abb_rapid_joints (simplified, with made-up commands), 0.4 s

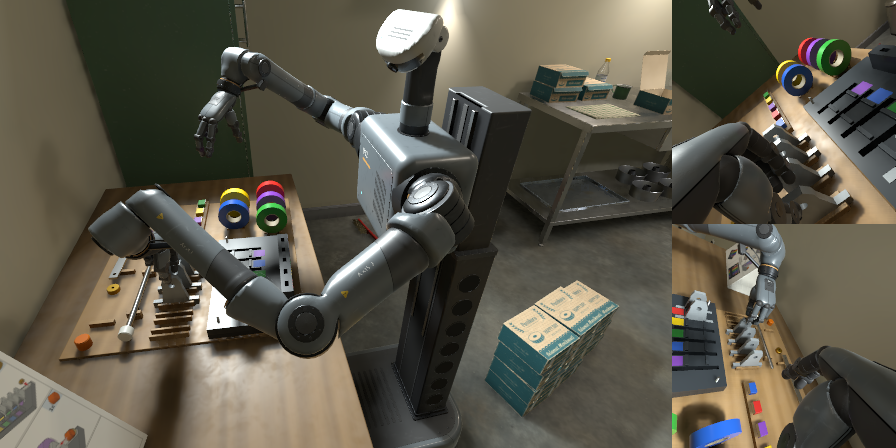R joints 10 79 23 127 101 -85 0, 463 -303 262, 0 0 -100, 75 66 0, 96, tips 17 -13 122, 29 106 123, 6 107 125, -13 41 67. L joints 57 34 -36 87 89 -83 -42, 597 25 109, 0 -3 -100, 6 100 -3, 19, tips 16 -29 124, 25 -63 125, 6 -65 125, -13 -40 67. Torso joints 616. Base. Camera 394 718 673, -20 -80 -56, -97 23 2
T_ROB_R: MoveAbsJ [9.8,78.7,22.6,126.7,101.1,-85.2,0.3], v10, fine, tool0;
T_ROB_R: g_MoveTo 96.0;
T_ROB_R: Set_thumb [16.9,-12.9,121.9];
T_ROB_R: Set_index [29.1,106.0,123.5];
T_ROB_R: Set_middle [5.6,107.1,124.6];
T_ROB_R: Set_ring [-13.1,40.6,66.6];
T_ROB_L: MoveAbsJ [56.9,34.0,-35.7,87.0,89.1,-83.5,-42.0], v10, fine, tool0;
T_ROB_L: g_MoveTo 18.5;
T_ROB_L: Set_thumb [16.3,-29.0,123.9];
T_ROB_L: Set_index [25.0,-63.4,125.2];
T_ROB_L: Set_middle [5.6,-64.6,125.1];
T_ROB_L: Set_ring [-13.1,-40.4,66.6];
Set_torso [616.2];
Set_base [0.0,0.0,0.0];

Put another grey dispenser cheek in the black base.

T_ROB_R: MoveAbsJ [9.8,78.7,22.6,126.8,101.1,-85.2,0.3], v10, fine, tool0;
T_ROB_R: Set_thumb [16.8,-12.7,121.9];
T_ROB_R: Set_index [29.1,105.9,123.5];
T_ROB_R: Set_middle [5.6,107.0,124.6];
T_ROB_R: Set_ring [-12.9,40.1,67.1];
T_ROB_L: MoveAbsJ [55.5,33.6,-36.4,86.6,88.1,-82.3,-43.1], v50, fine, tool0;
T_ROB_L: g_MoveTo 0.0;
T_ROB_L: Set_thumb [16.4,-36.9,122.9];
T_ROB_L: Set_index [23.6,-51.7,124.4];
T_ROB_L: Set_middle [5.6,-55.4,124.2];
T_ROB_L: Set_ring [-13.1,-40.4,66.7];
